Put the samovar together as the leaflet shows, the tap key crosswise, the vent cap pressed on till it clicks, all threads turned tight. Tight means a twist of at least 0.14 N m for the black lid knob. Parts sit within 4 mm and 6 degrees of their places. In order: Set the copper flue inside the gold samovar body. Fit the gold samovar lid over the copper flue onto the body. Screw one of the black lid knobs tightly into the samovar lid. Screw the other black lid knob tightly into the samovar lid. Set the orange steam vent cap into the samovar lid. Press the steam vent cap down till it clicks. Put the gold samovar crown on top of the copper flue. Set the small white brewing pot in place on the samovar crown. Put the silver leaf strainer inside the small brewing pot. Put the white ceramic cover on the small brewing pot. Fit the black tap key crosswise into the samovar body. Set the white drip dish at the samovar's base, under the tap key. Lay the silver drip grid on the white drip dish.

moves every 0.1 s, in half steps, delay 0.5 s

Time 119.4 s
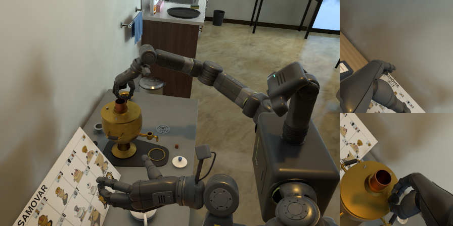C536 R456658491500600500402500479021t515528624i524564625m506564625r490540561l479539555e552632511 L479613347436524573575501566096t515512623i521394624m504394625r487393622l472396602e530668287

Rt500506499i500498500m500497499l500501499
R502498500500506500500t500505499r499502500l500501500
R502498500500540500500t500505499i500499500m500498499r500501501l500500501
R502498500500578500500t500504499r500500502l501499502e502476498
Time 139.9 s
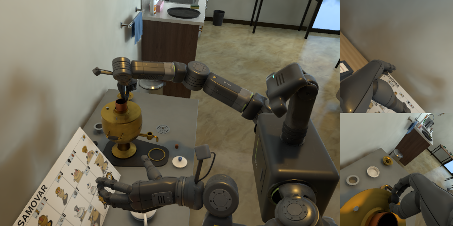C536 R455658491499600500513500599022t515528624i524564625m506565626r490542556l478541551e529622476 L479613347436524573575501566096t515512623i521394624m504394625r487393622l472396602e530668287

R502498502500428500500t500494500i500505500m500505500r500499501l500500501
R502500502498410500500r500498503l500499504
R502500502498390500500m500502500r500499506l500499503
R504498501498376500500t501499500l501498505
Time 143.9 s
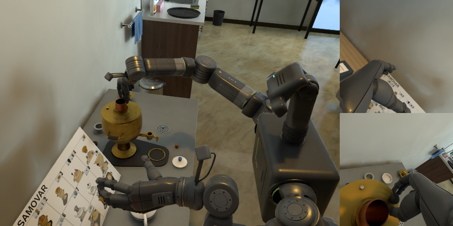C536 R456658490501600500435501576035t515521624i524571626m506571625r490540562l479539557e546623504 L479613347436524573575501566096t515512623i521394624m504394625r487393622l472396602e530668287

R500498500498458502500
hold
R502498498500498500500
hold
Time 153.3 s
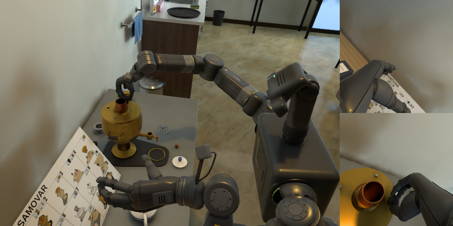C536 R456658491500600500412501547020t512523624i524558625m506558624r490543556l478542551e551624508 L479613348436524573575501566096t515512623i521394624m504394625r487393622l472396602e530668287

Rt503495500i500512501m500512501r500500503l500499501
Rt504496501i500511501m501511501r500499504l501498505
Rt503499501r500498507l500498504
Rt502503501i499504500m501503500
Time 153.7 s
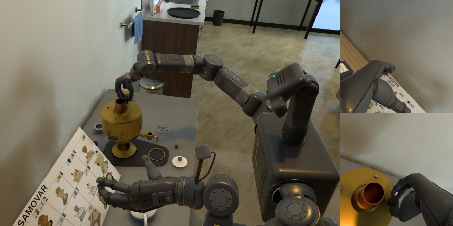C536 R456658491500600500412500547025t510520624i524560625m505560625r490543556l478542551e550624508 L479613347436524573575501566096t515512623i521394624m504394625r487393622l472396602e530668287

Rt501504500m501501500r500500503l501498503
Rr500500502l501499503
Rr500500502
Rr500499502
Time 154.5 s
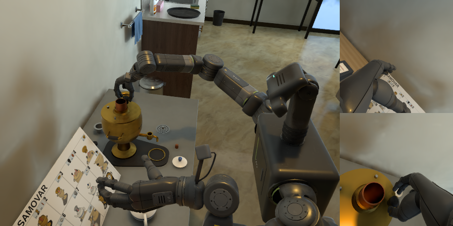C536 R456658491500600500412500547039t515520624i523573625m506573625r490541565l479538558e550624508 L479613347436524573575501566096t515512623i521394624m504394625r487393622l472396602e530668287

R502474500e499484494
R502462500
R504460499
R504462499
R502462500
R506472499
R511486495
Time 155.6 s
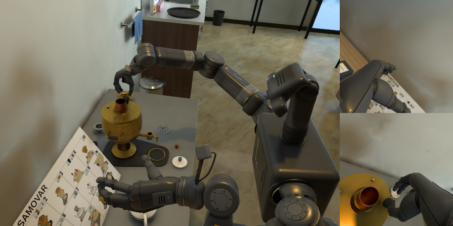C536 R456649491500600499412500547038t515520624i523573625m506573625r490540566l479539559e550619506 L479613347436524573575501566096t515512623i521394624m504394625r487393622l472396602e530668287

hold
R502518502
R502538502
R503548503
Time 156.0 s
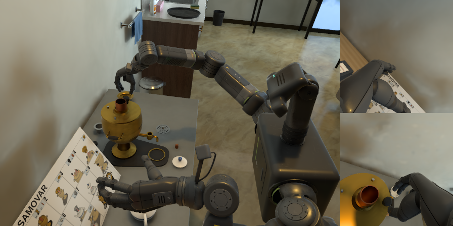C536 R457648490500600500412500547038t515520624i523573625m506573625r490540566l479539559e551619507 L479613347436524573575501566096t515512623i521394624m504394625r487393622l472396602e530668287

R502540502
R502526500
R504518499e500500502
Re500498500
R502500500
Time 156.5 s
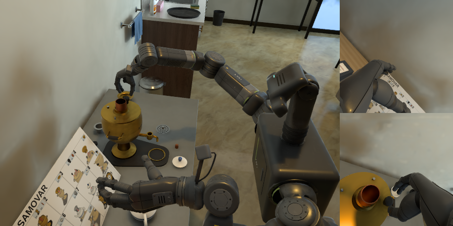C536 R457653491500600499412500547038t515520624i523573625m506573625r490540566l479539559e551622508 L479613347436524573575501566096t515512623i521394624m504394625r487393622l472396602e530668287

R502498500
Rt500503500i500497500m500497500
Rt500505500i500495500m500495500
Ri500495500m500495500
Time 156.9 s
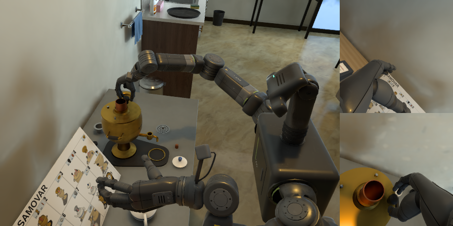C536 R457658491500600500412500547038t515520624i523573625m506573625r490540566l479539559e552623509 L479613347436524573575501566096t515512623i521394624m504394625r487393622l472396602e530668287

Rt500504500i500495500m500495500
Rt500504500i500495500m500495500
Rt500504500i500495500m500495500
Rt500504500i500495500m500494500
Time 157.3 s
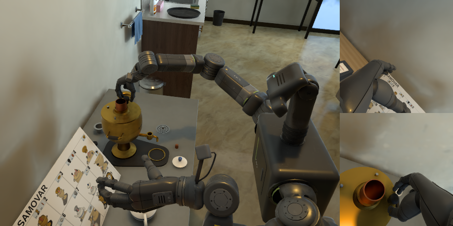C536 R457658491500600500412500547036t515521624i523572625m506571626r490540566l479539559e552623509 L479613347436524573575501566096t515512623i521394624m504394625r487393622l472396602e530668287

Rt500501500i500499500m500499500
Rt500506499i500497499m500497498r500500499l500500499
Rt501511497i499496498m500495497r500500497l501500497
Rt501514496i499494498m500494497
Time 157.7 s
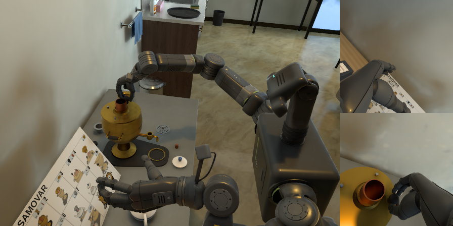C536 R457658491500600500412500547025t515526624i523566626m506565626r490540566l479539559e552623509 L479613347436524573575501566096t515512623i521394624m504394625r487393622l472396602e530668287

R500498500500496500500r500500497
R496498501500492500500t501513497i499493499m500493498r500500497l501500498
R494496501500490500500l500500498
R494496501500490500500r500500497l500500498
R494498499500490500500t501514496r500500497l500500498
R494498499500490502500
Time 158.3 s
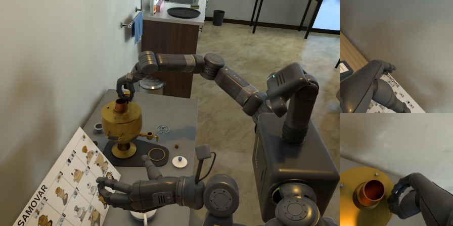C536 R457658491500600500412500547022t515527624i523564625m506564625r490540563l479539557e552623509 L479613347436524573575501566096t515512623i521394624m504394625r487393622l472396602e530668287

Rr500501497l500501498
R500498500500496500500t501511497i500496498m500496498r500501499
Rt500504499i500499499m500498499r500500501l500500501
Rt500499500i500501500m500501500
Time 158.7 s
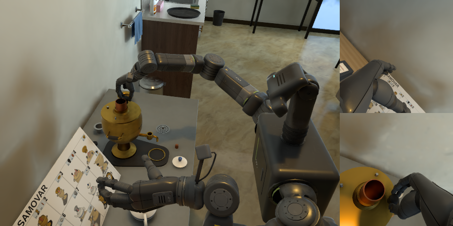C536 R456658491501600500409501541021t515527624i523563626m506563625r491540560l479539554e551624509 L479613347436524573575501566096t515512623i521394624m504394625r487393622l472396602e530668287

Rt500499500m500501500
Rt500498500i500502500m500502500
Rt500498500i500503500m500503500
Rt500495500i500507500m500507500r500500501l500500501
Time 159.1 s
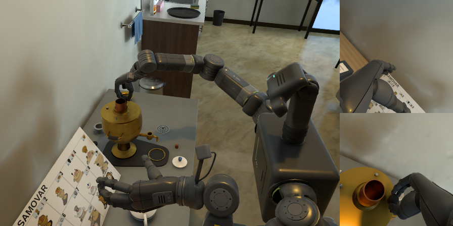C536 R455658491500600500407500538022t515527624i524563625m506563625r491541558l479540552e551624509 L479613347436524573575501566096t515512623i521394624m504394625r487393622l472396602e530668287

Rt500494500i500508500m500508500r500500503l500500502
Rt500497500r499500504l500500503
Rl500500503
R502496500r500501503
R502486500r500500502l500500502
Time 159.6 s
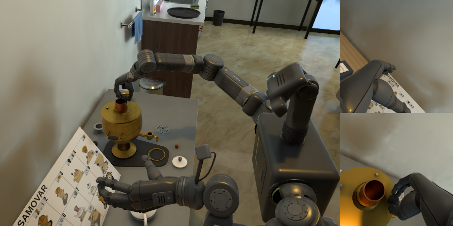C536 R455658491500600500407501537028t515524624i524566626m507566626r491540559l479540554e551624509 L479613347436524573575501566096t515512623i521394624m504394625r487393622l472396602e530668287

R502472500r500500502
R502450500
R502434500r500500501l501500501
R502418500e493462479
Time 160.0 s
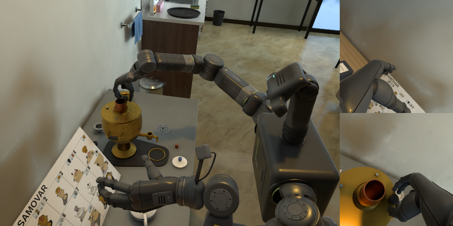C536 R455658491500600500407501537039t515520624i524573625m507573626r490540563l478539557e551624509 L479613347436524573575501566096t515512623i521394624m504394625r487393622l472396602e530668287

R502416500
R502438500
hold
hold
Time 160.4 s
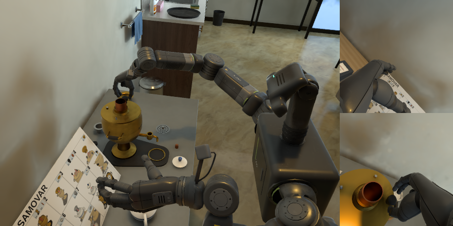C536 R455652491500600500407501538039t515520624i524573625m507573626r490540565l478539559e551621508 L479613347436524573575501566096t515512623i521394624m504394625r487393622l472396602e530668287

hold
hold
hold
hold
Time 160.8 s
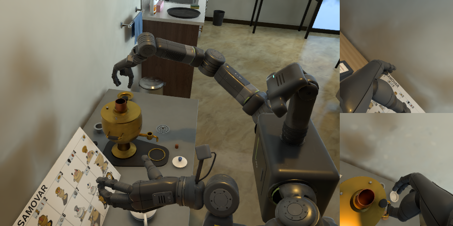C536 R455639491500600500407501537039t515520624i524573625m507573626r490540566l479539559e549616504 L479613347436524573575501566096t515512623i521394624m504394625r487393622l472396602e530668287

B499497504
B496492512
B493485523
B491478532
B488471540
R503498506 B486466548
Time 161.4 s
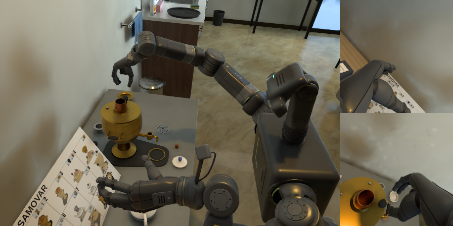C536 R455640491500600500407501537039t515520624i524573625m507573626r490540566l479539559e549616505 L479613347436524573575501566096t515512623i521394624m504394625r487393622l472396602e530668287

B484461556
B483456563
B481452569
B481448574
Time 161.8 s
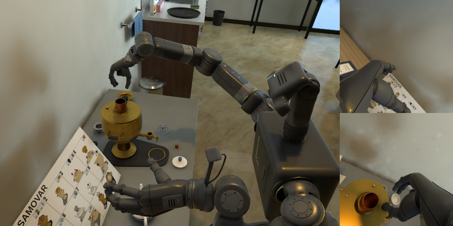C536 R452639486500600500405500531039t515520624i524573625m507573626r490540566l479539559e545616507 L486613344431524568570501571096t515512623i521394624m504394625r487393622l472396602e544668289

B479444579
B479443581
B478441584
B478439587
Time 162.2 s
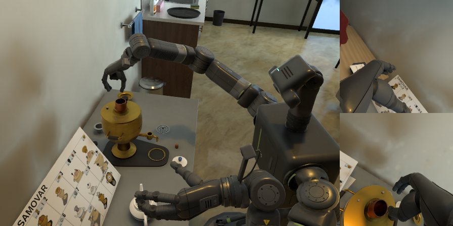C536 R447639475501600500401501515039t515520624i524573625m507573626r490540566l479539559e534616511 L504613341420524556557501582096t515512623i521394624m504394625r487393622l472396602e571668296

B478440586
B478440585
B478441584
B479443581
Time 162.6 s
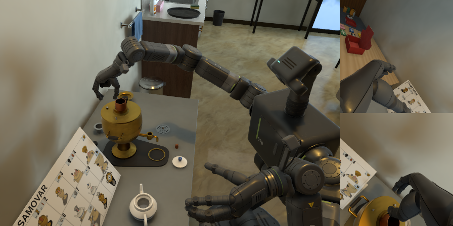C536 R443639458501600500400501492039t515520624i524573625m507573626r490540566l479539559e519616513 L529613341410524536537501593096t515512623i521394624m504394625r487393622l472396602e606668312

B480445578
B481449572
B482454566
B483458561
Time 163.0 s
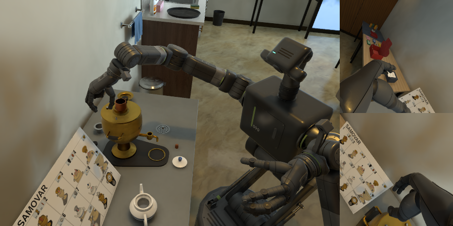C536 R443639440501600500405501468039t515520624i524573625m507573626r490540566l479539559e503616511 L555613347404524513513501599096t515512623i521394624m504394625r487393622l472396602e636668338

B485463553
B487469545
B489474537
B492481528
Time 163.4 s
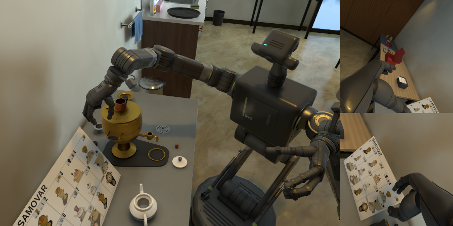C536 R446640424501600500415501448039t515520624i524573625m507573626r490540566l479539559e490616507 L576613358403524492491501600096t515512623i521394624m504394625r487393622l472396602e657668365

B495487519
B498494509
hold
hold
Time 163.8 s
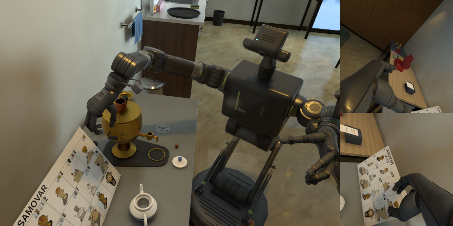C536 R451640414501600500423501436039t515520624i524573625m507573626r490540566l479539559e483616502 L589613367406524477477501597096t515512623i521394624m504394625r487393622l472396602e667668385

hold
hold
hold
hold
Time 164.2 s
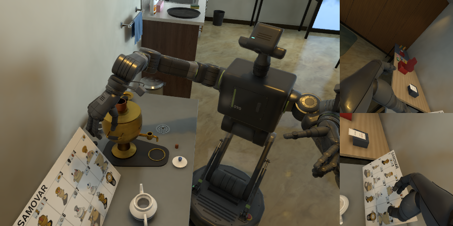C536 R452640410501600500426501432039t515520624i524573625m507573626r490540566l479539559e481616501 L592613371407524473472501596096t515512623i521394624m504394625r487393622l472396602e669668390

hold
hold
R486514521500494500500t500497500i500504500m500504500
R468530543500486500500
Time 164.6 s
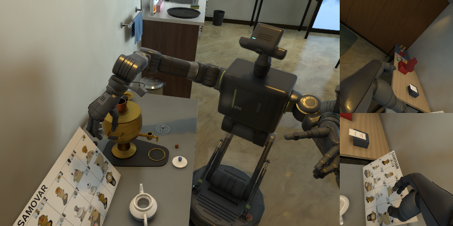C536 R452639410500600500426501432039t515520624i524573625m507573626r490540566l479539559e481616501 L593613370407524473472501596096t515512623i521394624m504394625r487393622l472396602e669668390

R448542566500480500500t500497500
R441542577500476500500
R438538586500474500500
R442530591499474498500e483534582
R446518593497474500500e489524580
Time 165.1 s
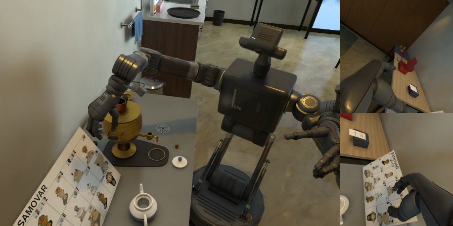C536 R451641412500600501428501431042t515519624i524575625m507575626r490540566l479539559e479618505 L593613370407524473472501596096t515512623i521394624m504394625r487393622l472396602e669668390

R447510597500474500500
R449506601500474500500
R451510599500474500500
R454524597500474500500
